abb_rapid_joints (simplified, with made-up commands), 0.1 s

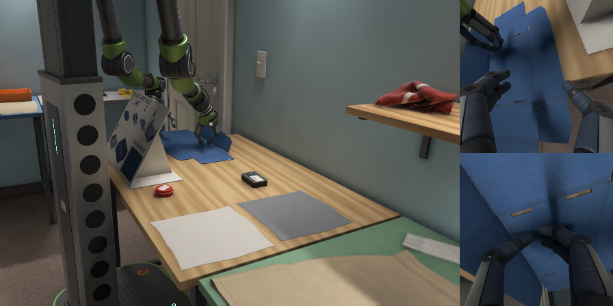R joints -45 22 47 -40 -52 -88, 490 133 26, 2 17 -99, -93 38 5, 8, tips 0 -12 142, 12 13 144, -12 14 144. L joints 34 8 67 0 -111 -79, 376 316 65, 7 -72 -69, -84 33 -43, 83, tips 0 51 145, 12 -49 147, -12 -50 147. Torso joints 782. Base. Camera -481 -1243 537, 60 74 -32, 78 -62 3
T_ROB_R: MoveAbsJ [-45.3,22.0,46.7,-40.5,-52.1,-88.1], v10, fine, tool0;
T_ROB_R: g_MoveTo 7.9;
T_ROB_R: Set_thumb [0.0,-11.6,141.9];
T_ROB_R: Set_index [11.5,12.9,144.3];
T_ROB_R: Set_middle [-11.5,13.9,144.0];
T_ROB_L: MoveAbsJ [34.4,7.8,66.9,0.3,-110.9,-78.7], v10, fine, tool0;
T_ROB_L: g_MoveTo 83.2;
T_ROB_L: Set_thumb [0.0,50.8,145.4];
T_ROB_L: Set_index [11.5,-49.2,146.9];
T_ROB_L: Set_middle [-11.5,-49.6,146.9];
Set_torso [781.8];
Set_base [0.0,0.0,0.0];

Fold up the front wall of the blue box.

T_ROB_R: MoveAbsJ [-45.5,22.4,45.8,-39.1,-49.7,-86.3], v60, fine, tool0;
T_ROB_R: g_MoveTo 19.4;
T_ROB_R: Set_thumb [0.0,-19.4,145.5];
T_ROB_R: Set_index [11.5,18.2,146.8];
T_ROB_R: Set_middle [-11.5,18.1,146.6];
T_ROB_L: MoveAbsJ [34.9,9.0,63.3,-0.3,-109.3,-79.5], v150, fine, tool0;
T_ROB_L: g_MoveTo 83.6;
T_ROB_L: Set_thumb [0.0,50.7,145.7];
T_ROB_L: Set_index [11.5,-49.0,146.9];
T_ROB_L: Set_middle [-11.5,-50.0,146.9];
Set_base [-0.1,0.0,0.0];
